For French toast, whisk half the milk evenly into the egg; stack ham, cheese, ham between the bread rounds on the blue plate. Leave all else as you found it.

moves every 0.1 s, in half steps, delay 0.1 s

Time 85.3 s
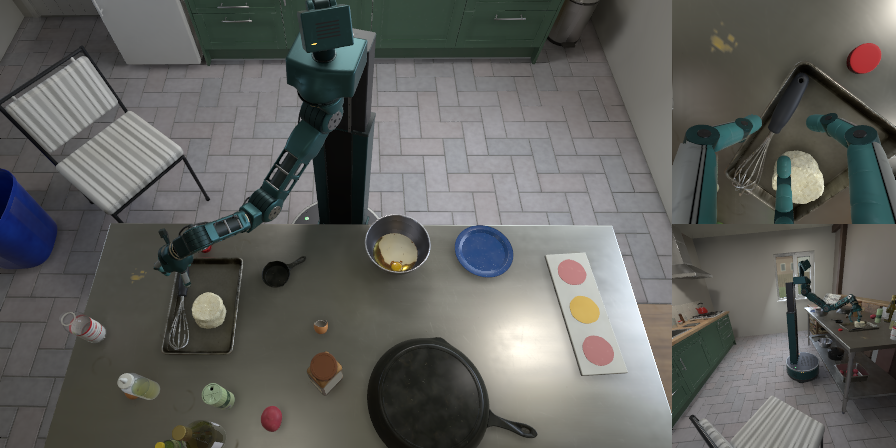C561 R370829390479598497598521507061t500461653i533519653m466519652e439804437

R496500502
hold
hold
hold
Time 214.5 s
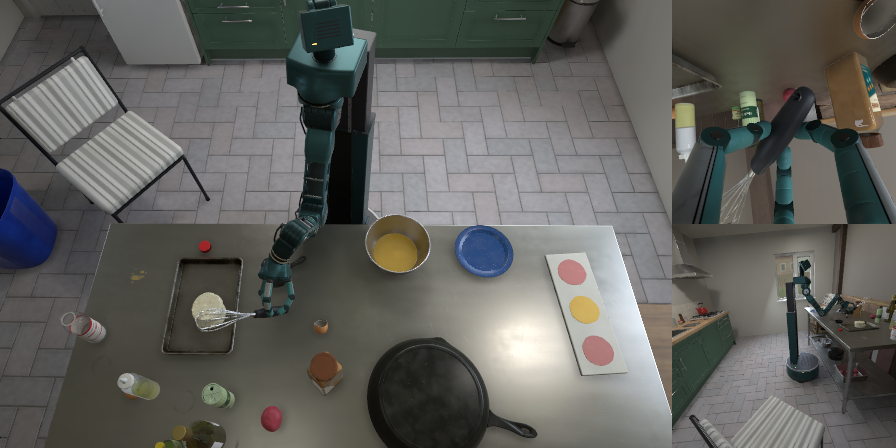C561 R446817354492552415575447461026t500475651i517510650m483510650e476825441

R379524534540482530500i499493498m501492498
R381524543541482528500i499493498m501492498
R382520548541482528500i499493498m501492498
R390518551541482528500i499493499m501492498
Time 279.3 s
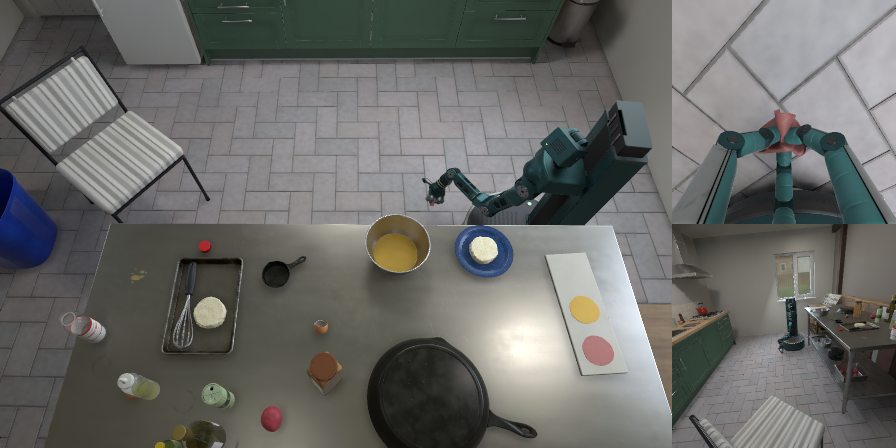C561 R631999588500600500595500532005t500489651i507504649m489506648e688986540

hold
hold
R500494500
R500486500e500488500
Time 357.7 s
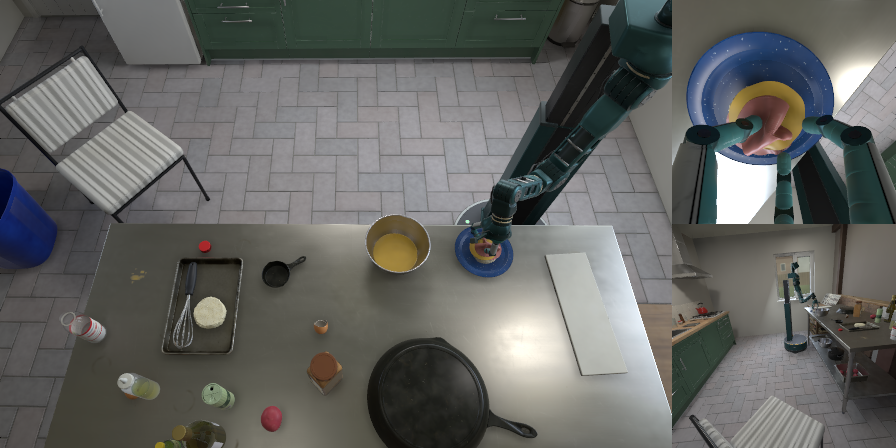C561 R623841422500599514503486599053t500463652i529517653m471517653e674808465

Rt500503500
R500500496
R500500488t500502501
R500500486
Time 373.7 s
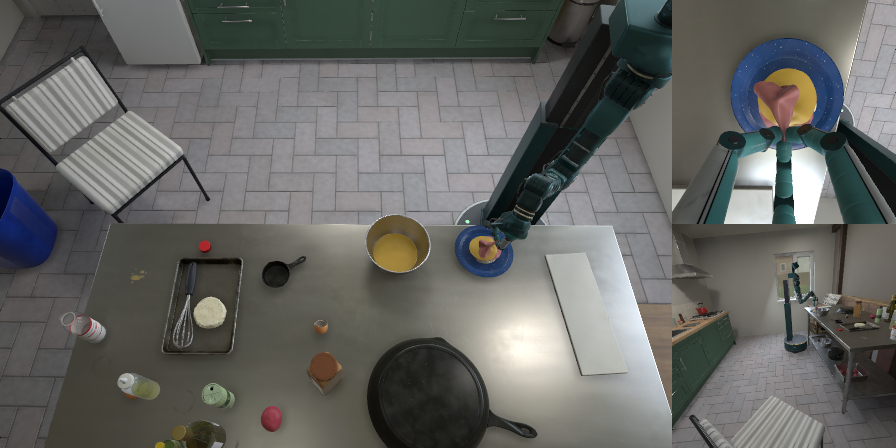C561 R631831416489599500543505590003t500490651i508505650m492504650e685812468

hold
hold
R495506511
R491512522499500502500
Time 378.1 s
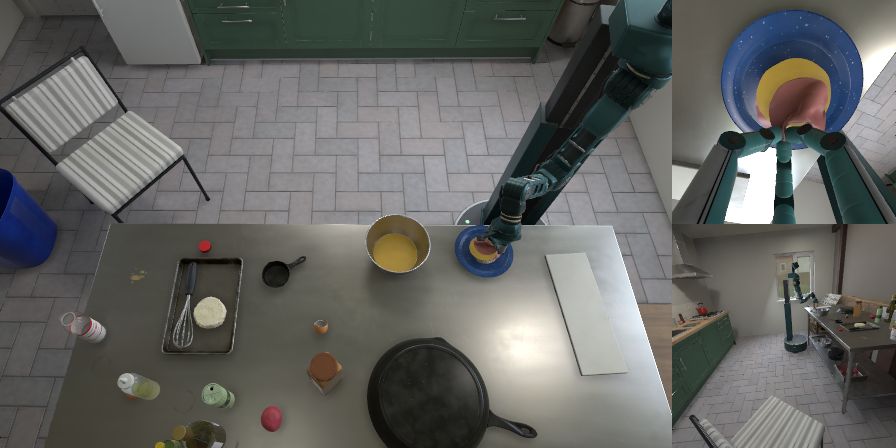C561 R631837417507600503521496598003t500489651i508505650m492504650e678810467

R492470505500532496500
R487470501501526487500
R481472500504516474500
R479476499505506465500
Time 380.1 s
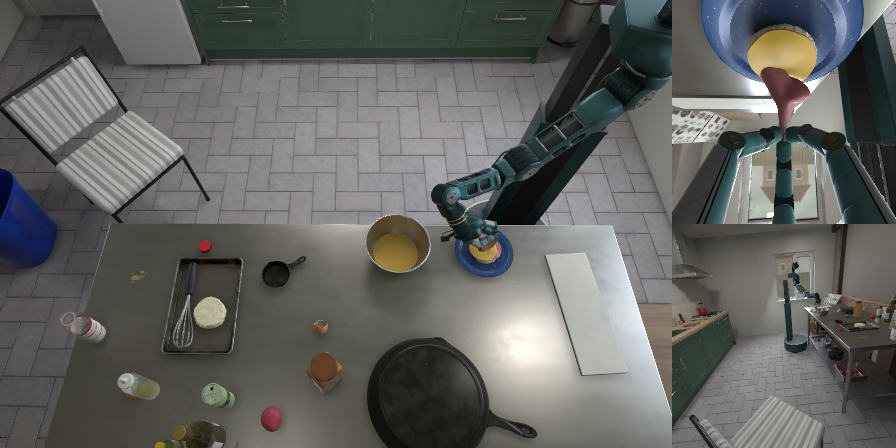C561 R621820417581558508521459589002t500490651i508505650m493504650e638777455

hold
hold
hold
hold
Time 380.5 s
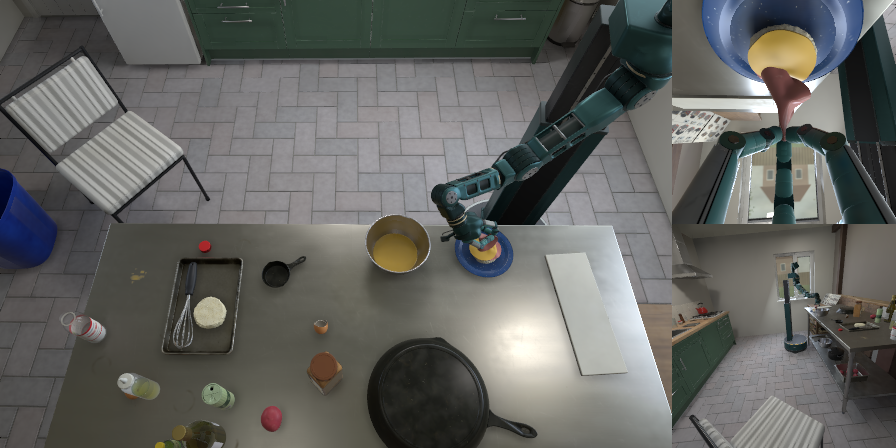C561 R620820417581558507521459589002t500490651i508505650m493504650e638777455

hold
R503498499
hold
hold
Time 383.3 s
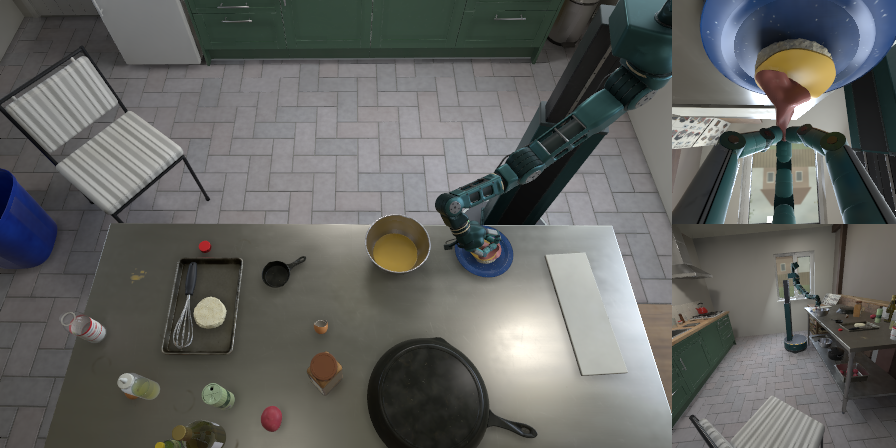C561 R625829414581558507521460589002t500490651i508505650m493504650e640779454

R516512512
R518512513501500503500
R517510511501500503500
R514510509
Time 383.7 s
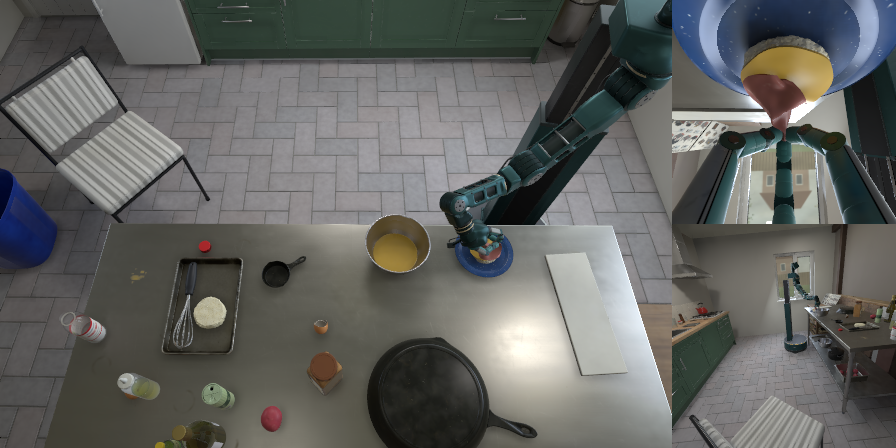C561 R628832416580560507522460589002t500490651i508505650m493504650e645786456

R512508507499500502500
R508506505499500502500
R505504503
hold
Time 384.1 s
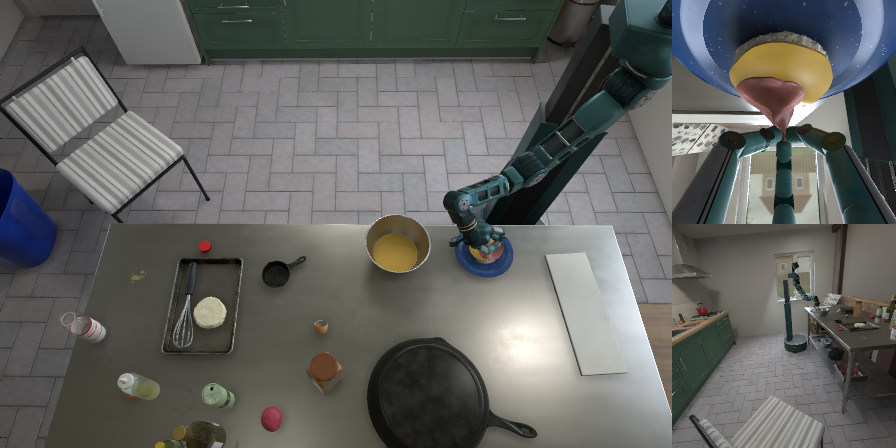C561 R630833418579561507523461589002t500490651i508505650m493504650e648790458

hold
hold
R499502502
R498506506501500503500
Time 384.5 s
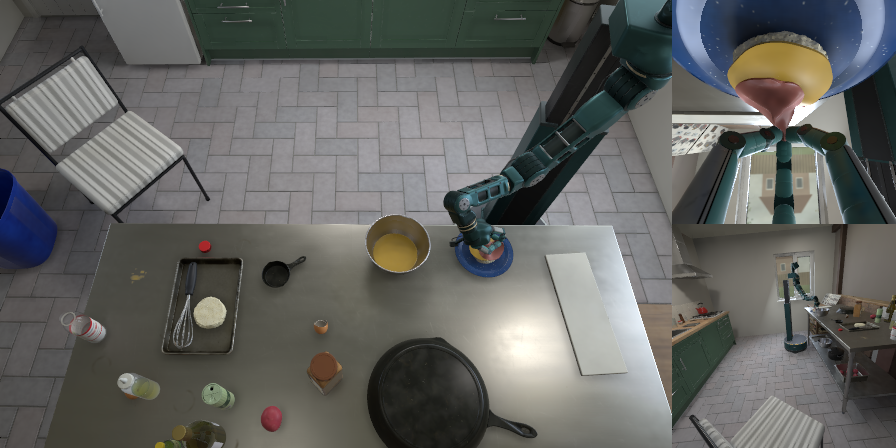C561 R630833418579561507523461589002t500490651i508505650m493504650e648790458

R497508508
R497508508499500502500
R498506506499500502500
R500506504
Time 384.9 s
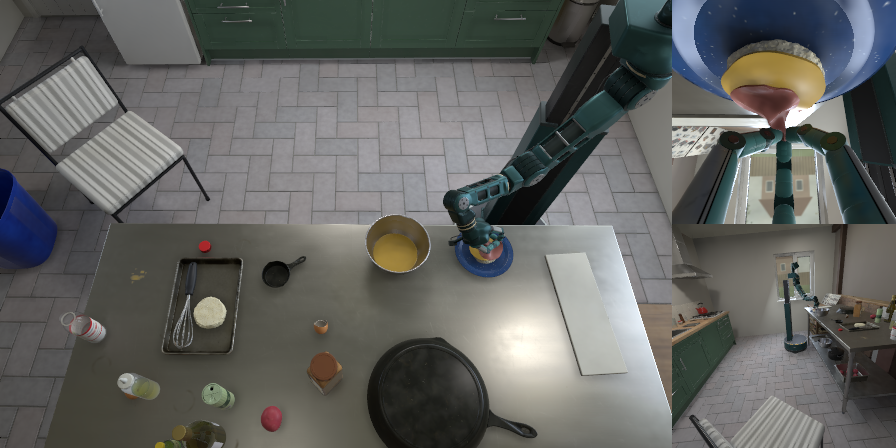C561 R630835419578562507523461589002t500490651i508505650m493504650e649791459

R499504502
R499504502
hold
R500500500501500503500
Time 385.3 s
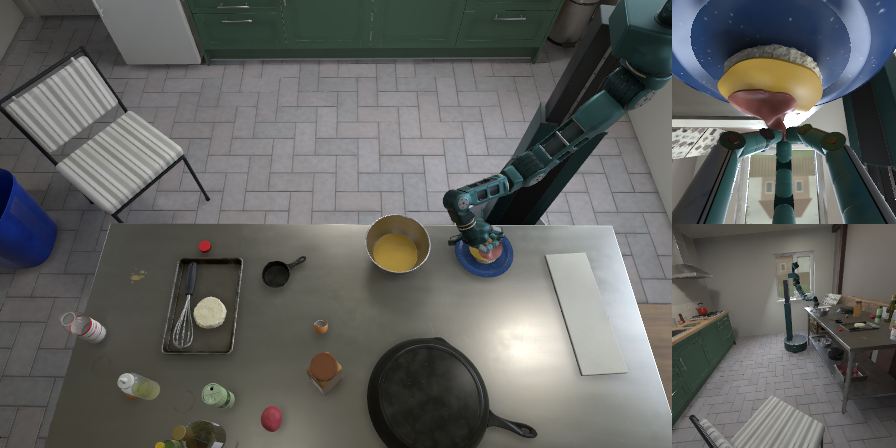C561 R630836420578563507524461589002t500490651i508505650m493504650e649791459

hold
hold
hold
R498488496499502497500
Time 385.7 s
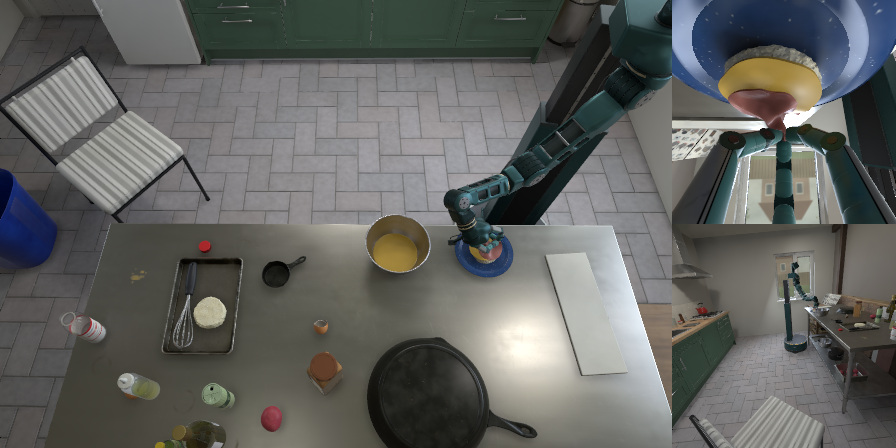C561 R629836420577564507524461589002t500490651i508505650m493504650e649791459

R494476491500506496500
R489470488500508496500
R486470489499506497500
R481468488499504497500
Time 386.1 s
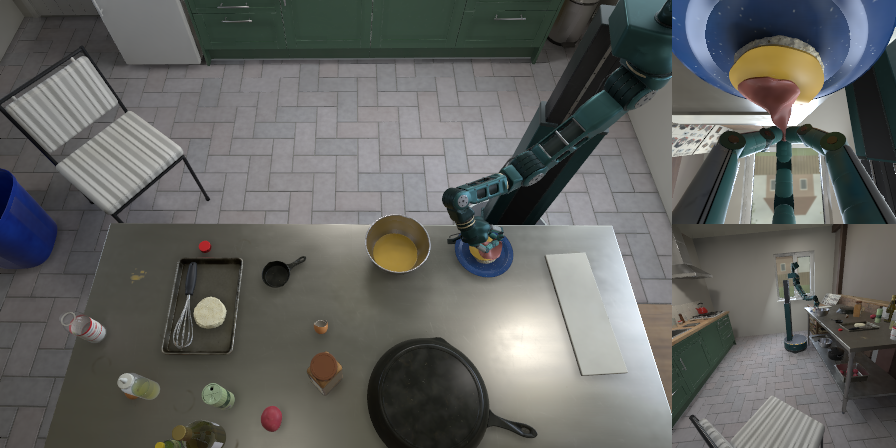C561 R628831418579562504527461588002t500490651i508505650m493504650e648790459

R477468488
R473470487
R468474487
R465478487
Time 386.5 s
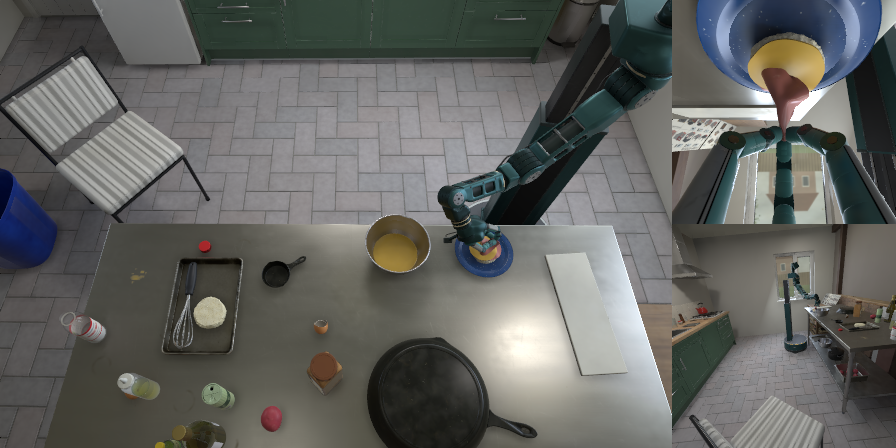C561 R623825415579561503527461588002t500490651i508505650m493504650e643784457

R464484489
R475492494
R489500498
R502512501
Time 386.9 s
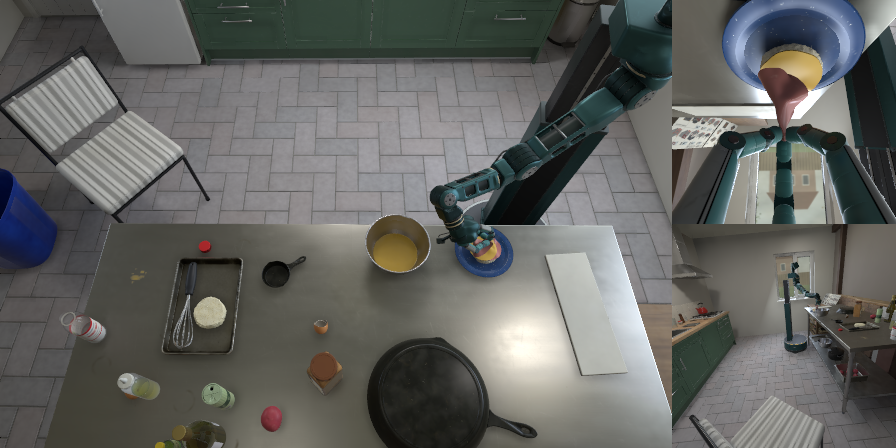C561 R617822414579561503527460588002t500490651i508505650m493504650e636774454

R505520503
R510522506
R514520509
R515518510
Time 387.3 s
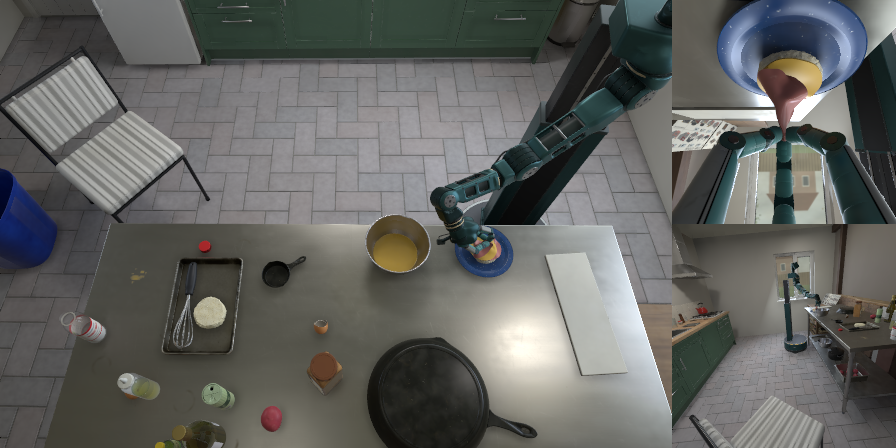C561 R618826415579561503527460588002t500490651i508505650m493504650e637776455

R514516511
R516514512499500497500
R518514513
R519514512
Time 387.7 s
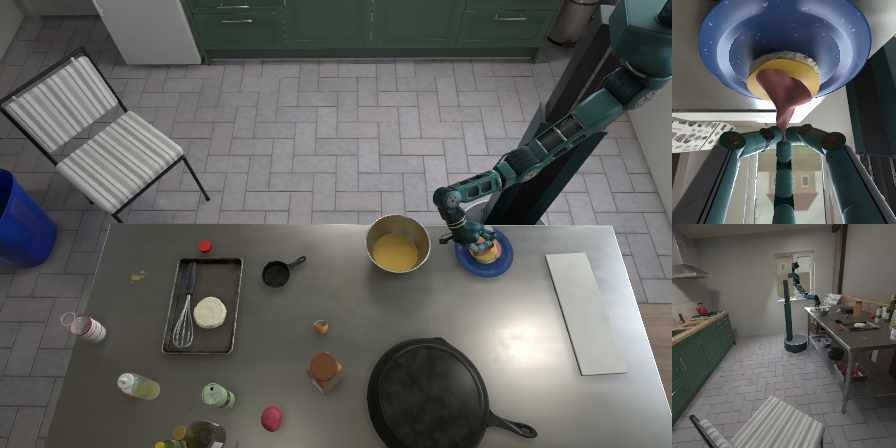C561 R622829417580560503527461588002t500490651i508505650m493504650e640781457

R517514511
R517514511
R517512511501500498500
R517512511
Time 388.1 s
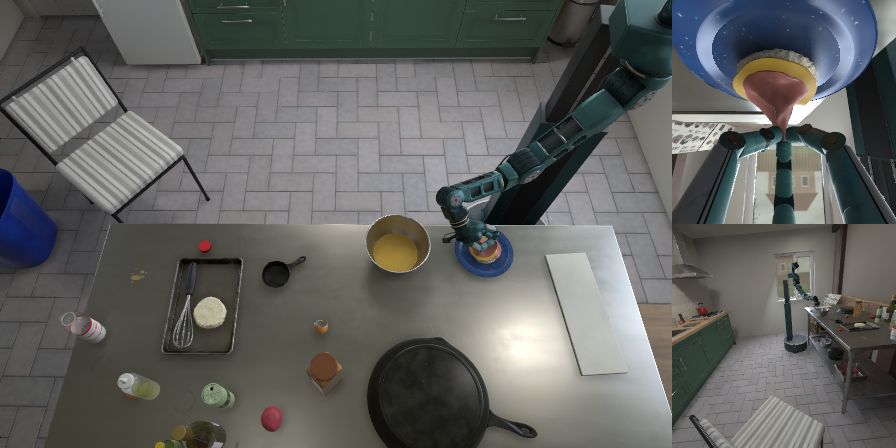C561 R625832419580560503527461588002t500489651i508505650m493504650e644786459

R515510510
R515510507
R511508505
R508506503
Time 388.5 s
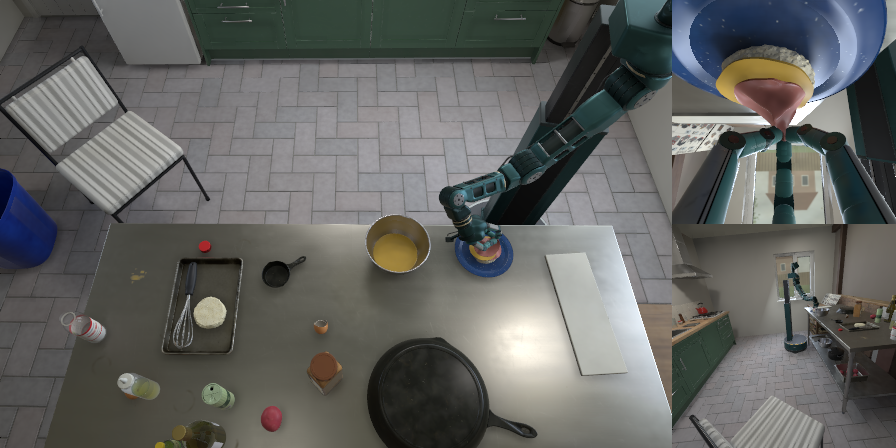C561 R628834421580560503527460588002t500489651i508505650m493504650e647790461

R506504502
hold
hold
hold
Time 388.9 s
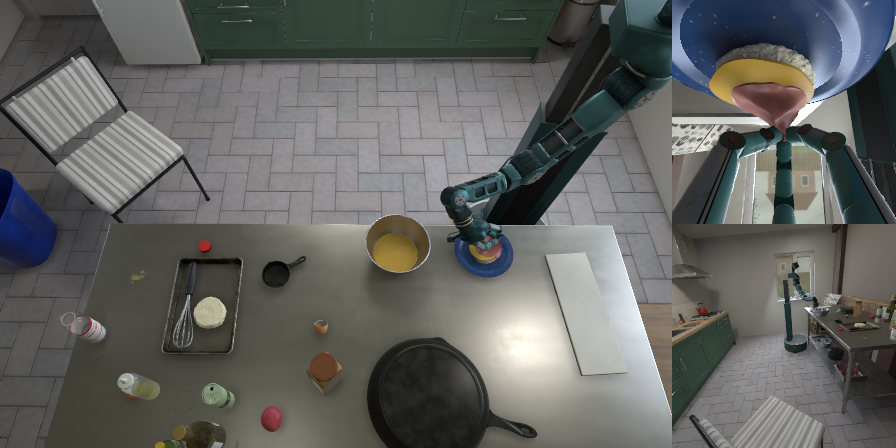C561 R629835421580560503527460588002t500489651i508505650m493504650e648791461

Rt500509495i488493493m510494494
R500498500t500503498i495497498m503498498
Rt500494501i505503502m494503502
R500496500i506503502m493504502
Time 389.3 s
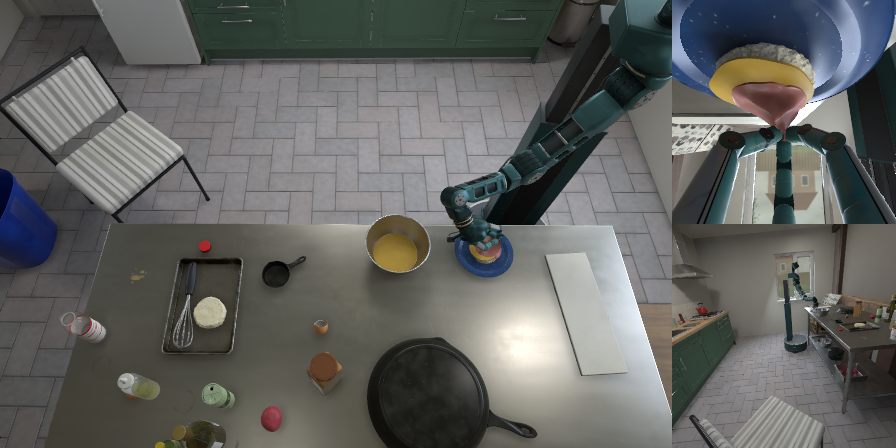C561 R629835421580560503526460588004t500489651i509505651m492505650e648791461

R500496500t500489501i512507502m488507502
R500494500t500496501i505503501m495503502
R500492500t500494500i506504500m494504500
R500492500501500503500t500498500i502501500m498501500
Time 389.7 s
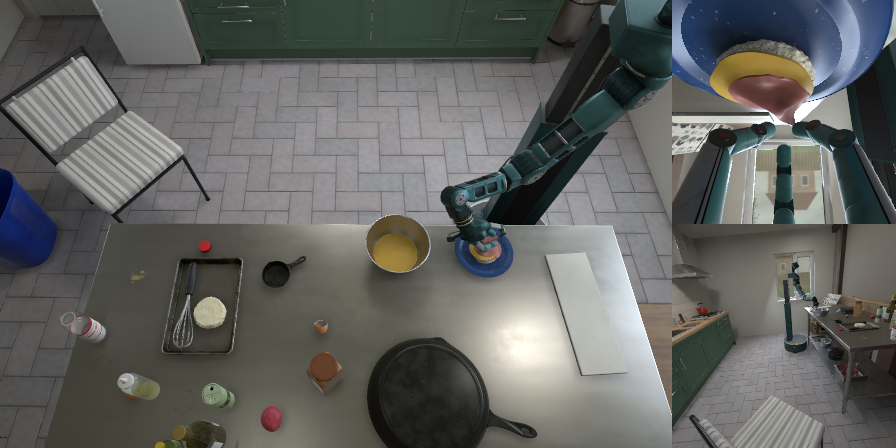C561 R629834421580560503526460588024t500480653i518510653m482510653e648791461

R498486499500498512500t500492500i507504500m493504500
R496480500498496522500t500498500i502501500m498501500
R494476498498496529500t500494500i506503500m494503500
R494474498497496534500t500495500i505503500m495503500
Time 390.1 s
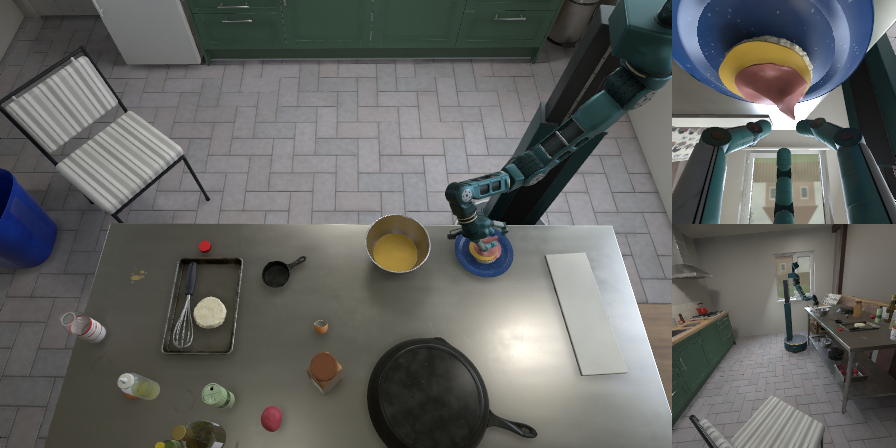C561 R628831421573568504529464589035t500474652i522513652m478513652e650793461

R495480497495496535500
R496488495490494534500i502501500m498501500
R497496493487494535500
R497498493487494535500
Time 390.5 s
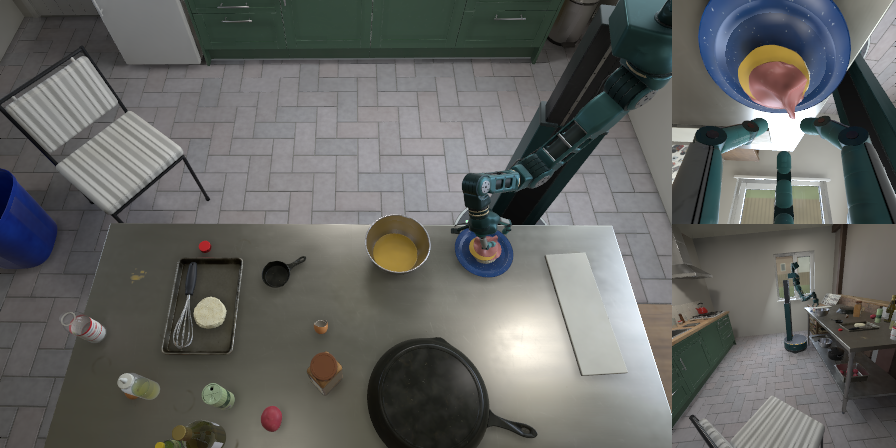C561 R626828420554584502534476591045t500469652i527515653m473515652e656798462

R498498496487494535500
R499498494487494535500
R499498494486496534500
R497498493486496534500
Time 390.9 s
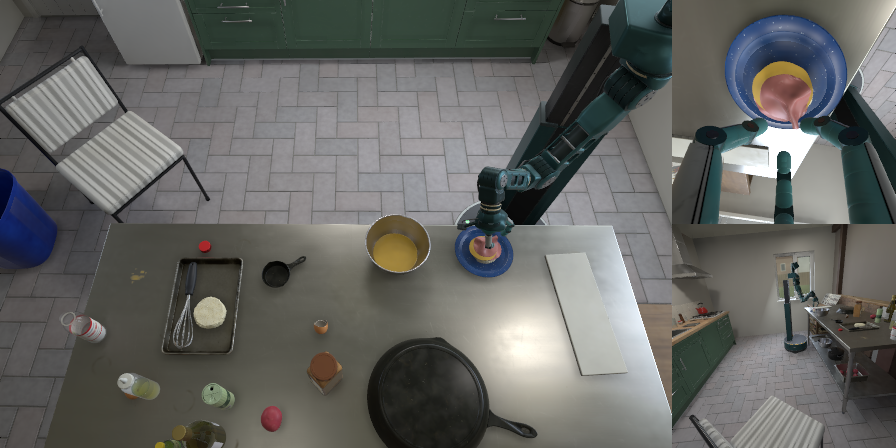C561 R625828419531595495534494594045t500469652i527515653m473515652e664803464

R497498493487494535500
R497500493487494535500
R498500496487496532500
R499498497489496529500
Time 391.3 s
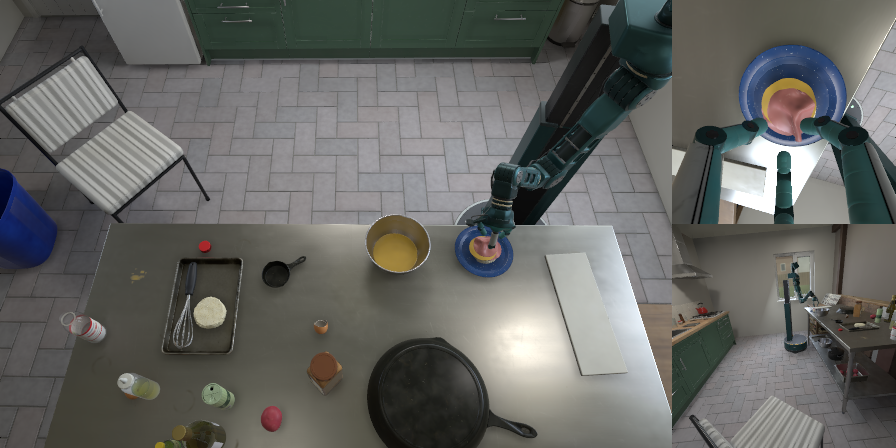C561 R624828417507599487530511595045t500469652i527515653m473515652e672808468

R499498497493498519500
R499500497495498511500
hold
R498500499499500502500
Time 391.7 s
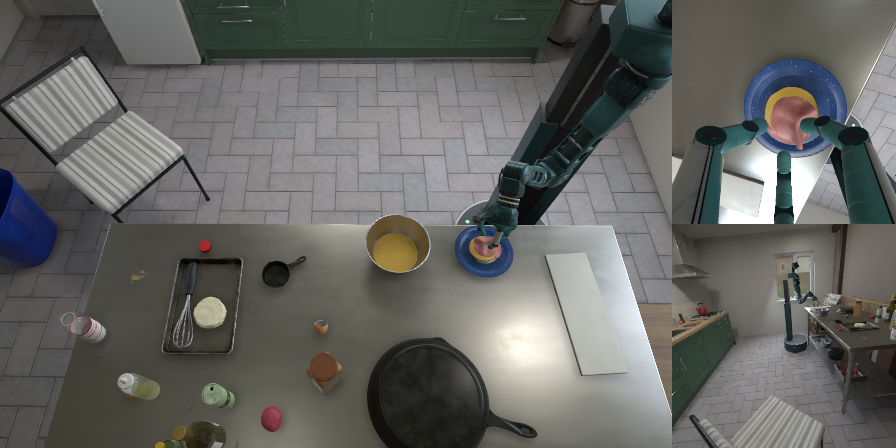C561 R623827417495598482527519595045t500469652i527515653m473515652e679810471

hold
hold
hold
R501506503506498499500t500501500i498499500m502499500
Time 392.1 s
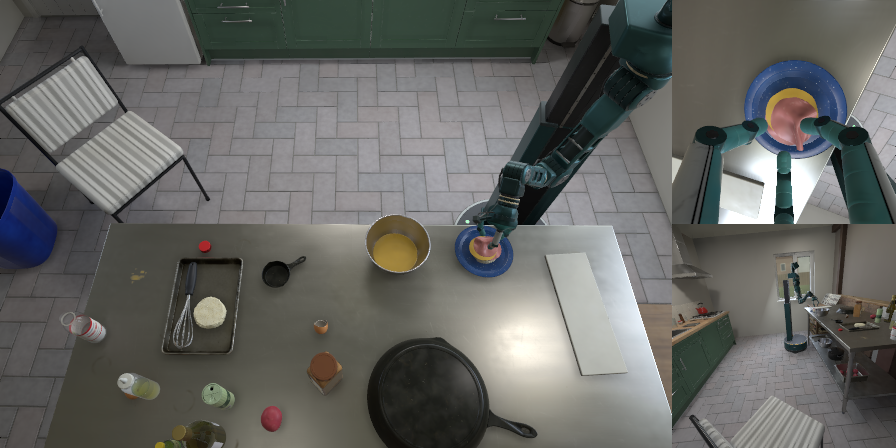C561 R623827417494598481527519594045t500469652i527515653m473515652e679811471

R498512503508496498500t500505499i493496498m506496498
R498516503511494498500t500505500i496498500m504498500
R498514503511494498500t500505500i496498500m503498500
R498514503511496498500t500504501i497498501m502499501
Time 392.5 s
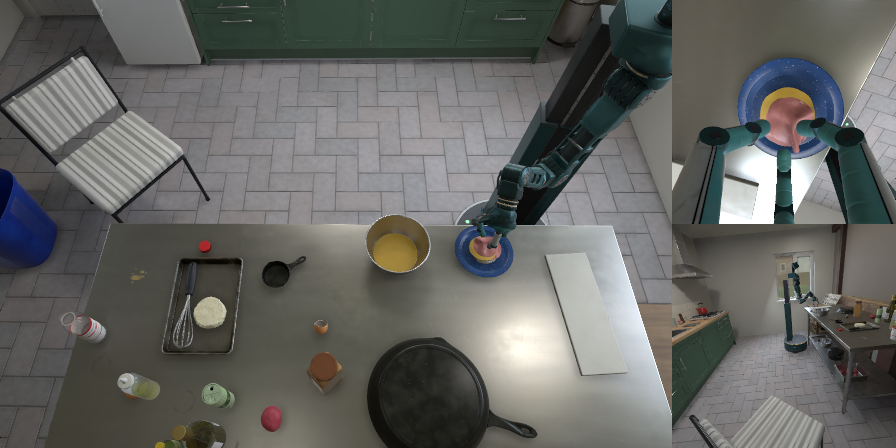C561 R623830418496599487524513596036t500474652i522513652m477513652e678810470

R498514503511496498500t500505500i496498500m503498500
R501516503511494498500t500505500i496498500m504498500
R501514503511494498500t500505500i496498500m504498500
R498514503509496496500t500504500i496498500m504498500
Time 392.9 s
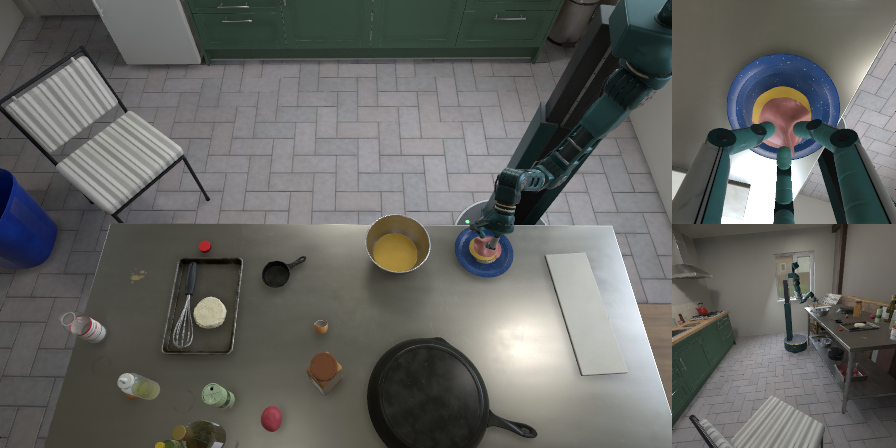C561 R623833419498600495521505598026t500479652i518511652m481511652e676809469

R498514503508498498500t500503500m504498500
R501518503506498499500t500504498i496498498m504498498
R502520501t500501500i499499500m501499500
R500522500
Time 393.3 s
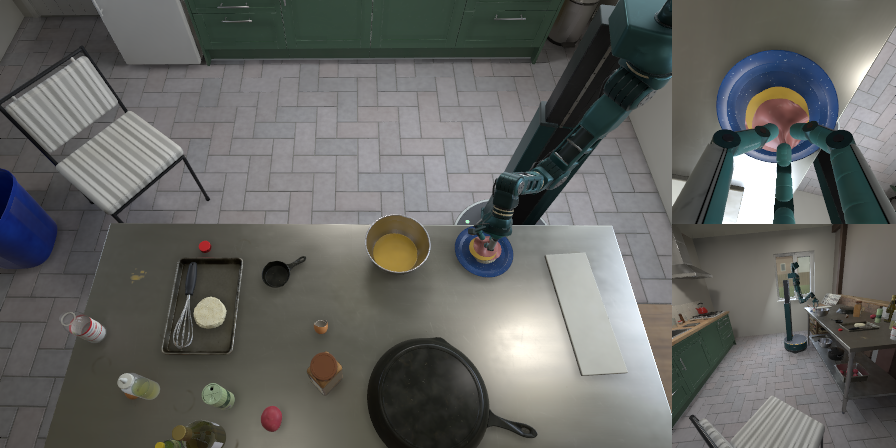C561 R622836419500600500519500598016t500484652i514508652m485509651e675809467

R500522500t500499501m500500501
R500520500
R500520500
R500514500
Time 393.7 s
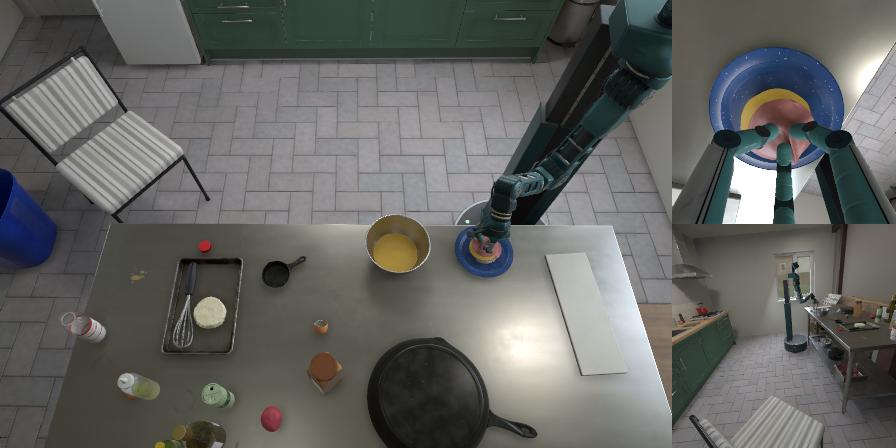C561 R623841419500600500519500598017t500483653i515508652m485509652e677809468

hold
hold
R500500500
hold
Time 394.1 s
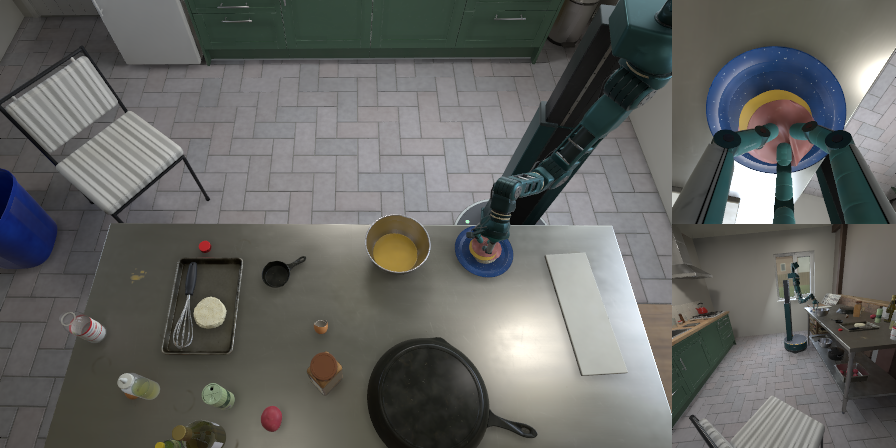C561 R623842419500600500519500598017t500483653i514508652m485509652e678810469

hold
R500476500
R501450498494502501500t500498500i502501500m499501500
R502438494483508504500
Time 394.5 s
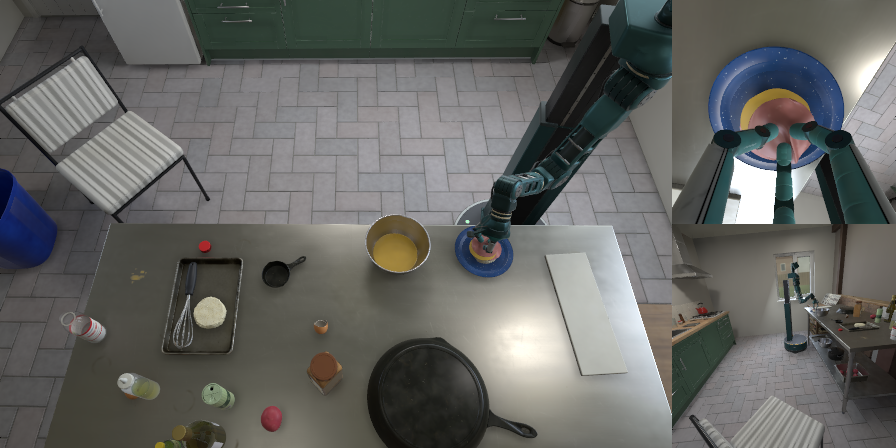C561 R623839419500600500519500598017t500483653i514508652m485509652e677810468

R511446490472512506500t500497500i502501500m498501500
R545460486469506504500t500493500i506504500m493504500
R584476480472496503500t500488500i511506500m489506500
R614488477477486499500t500484500i514508500m486508500
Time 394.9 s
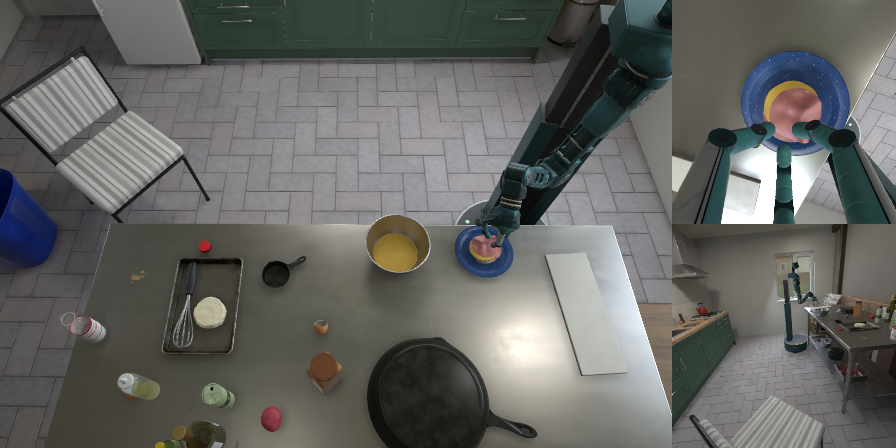C561 R628829416496598481523519595028t500477653i519511652m481511652e680811471

R627494479479480499500t500483500i516509500m484509500
R630496478481478497500t500483500i516509500m484509500
R632496479479476496500t500483500i516509500m484509500
R630494481480474494500t500483500i516509500m484509500
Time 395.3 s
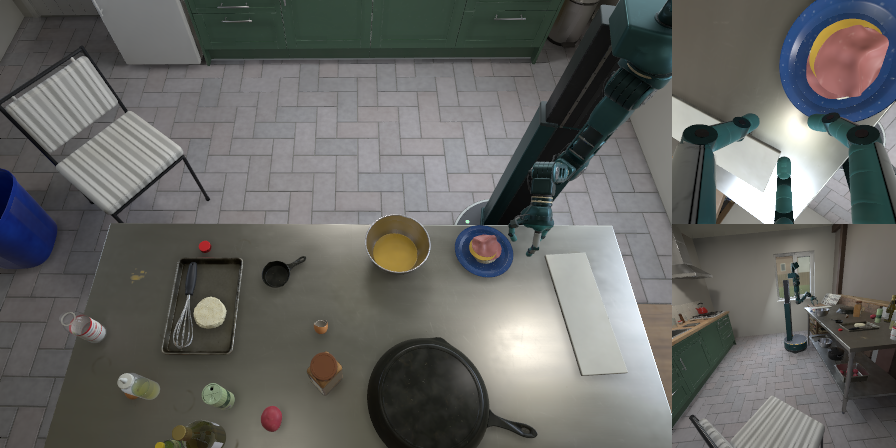C561 R654827411500594467511533594070t500456653i537521652m463522652e697815480

R632494479479472496500t500482500i516509500m484509500
R630494478479472496500t500487500i513507500m487507500
R632492482479470496500
R631490488477468495500
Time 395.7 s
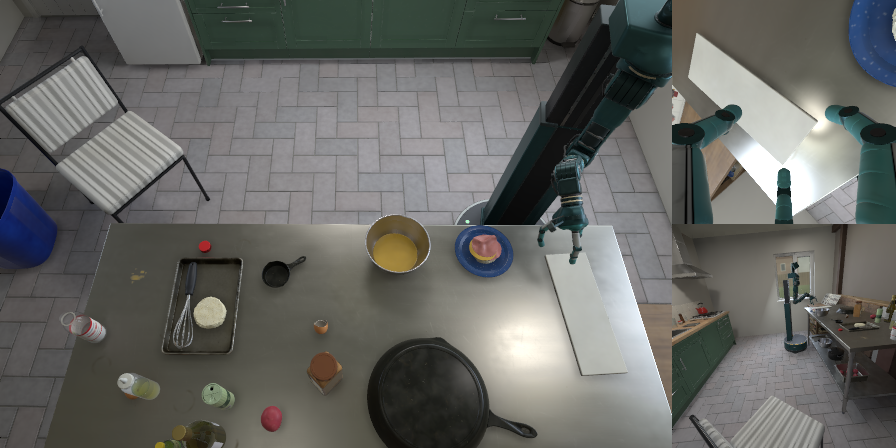C561 R682825407509589455494546589111t500436653i555532653m445532653e710815493

R619488492479470496500
R571494496485482498500
R525498497494492498500
hold
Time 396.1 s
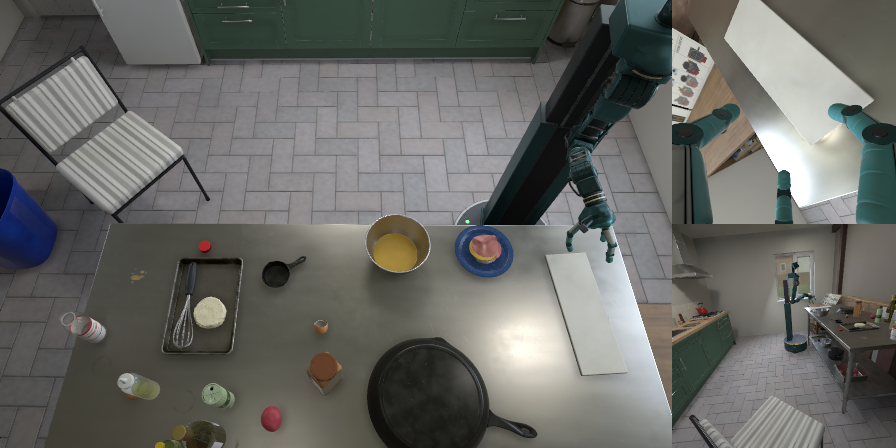C561 R702823405519582447480556580115t500435653i557533653m443533653e712812505

hold
hold
hold
B496500500
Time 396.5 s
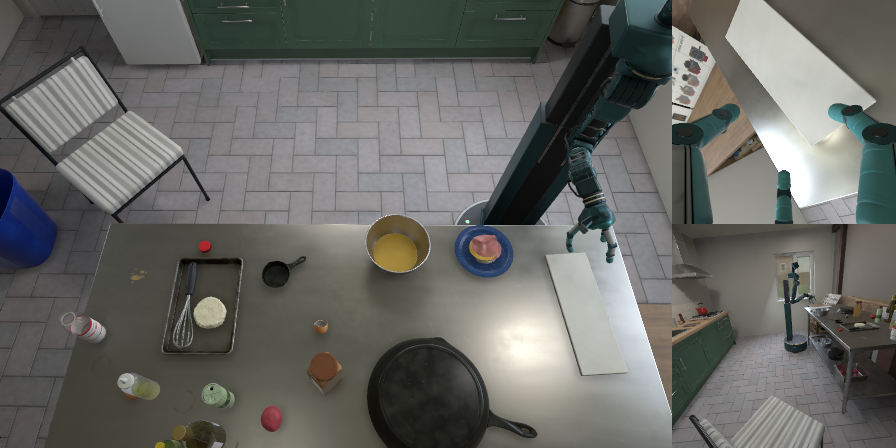C561 R701823405519582447480556580115t500435653i557533653m443533653e712812505

B483500500
B468500500
B458500501
B459500501
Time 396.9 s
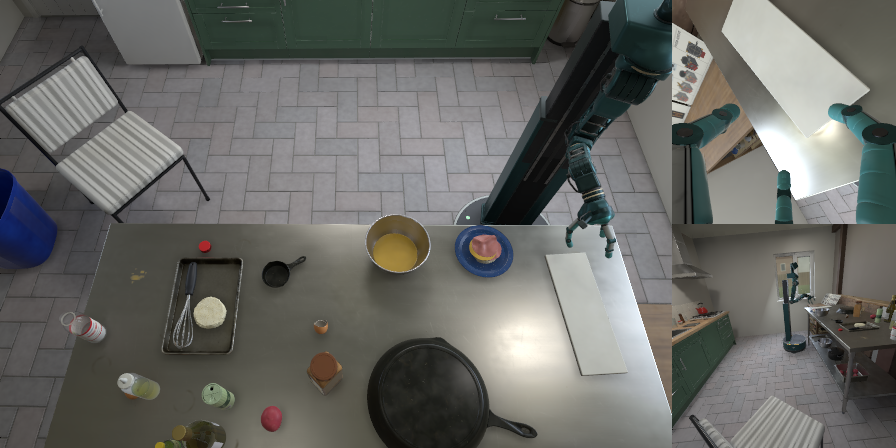C561 R703824412520583447480556580115t500435653i557533653m443533653e714812511

R503496507 B469500500
B486500499
B497500497
B502500493
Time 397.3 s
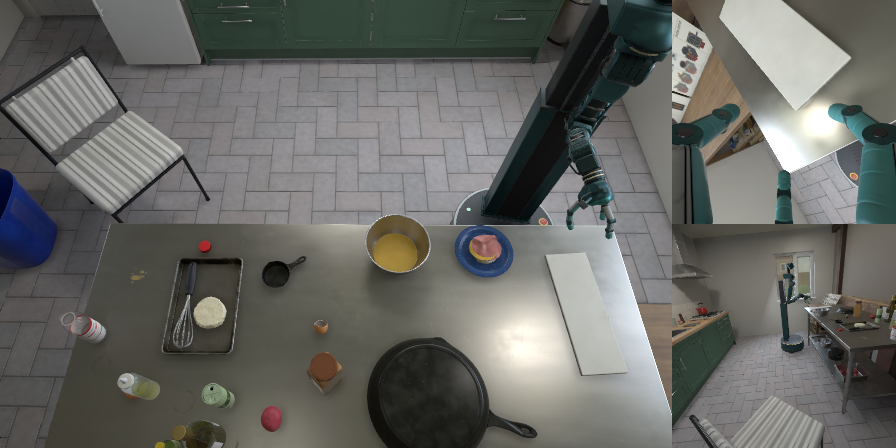C561 R706823425519582446480557580115t500435653i557533653m443533653e716812523

B501500486
R502496508 B500500480
B500500475
R499500502 B500500470
